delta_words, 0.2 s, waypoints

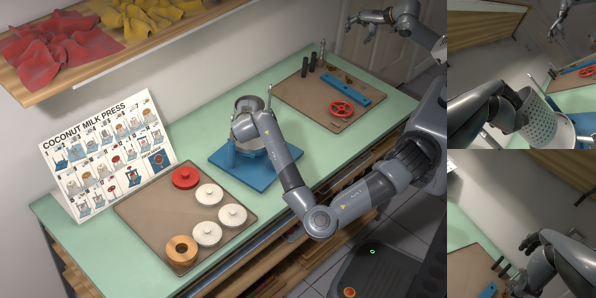R 509 1169 1803, -29 94 19, -78 -35 51, 66, tips 17 5 123, 27 88 125, 6 88 125, -13 40 66. L 90 1231 1387, 3 88 47, -6 47 -88, 0, tips 17 -38 123, 24 -54 124, 6 -52 124, -14 -43 56. Base. Camera 2236, 0 70 71, 100 0 0

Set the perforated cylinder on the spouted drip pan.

R right 1 open 1t500499500i500500500m500500500r500500500 L down 27 tipaway 0t503476490i499511495m500512493r500501500 B500500500
